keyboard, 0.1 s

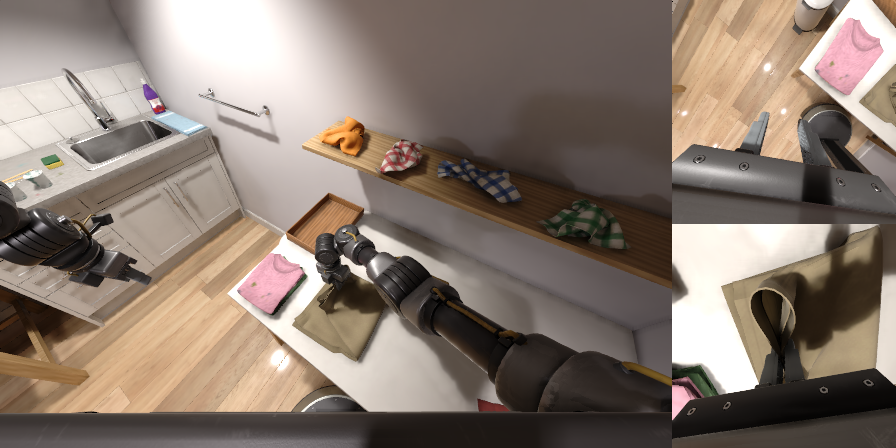R 5 768 383, 16 98 -10, 81 -19 -56, 5. L -489 494 267, 3 99 17, 99 0 -17, 41. Base. Head 0 48. Camera 1608, 0 74 67, 100 0 0

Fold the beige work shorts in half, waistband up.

R> a2 f1 w1 x5
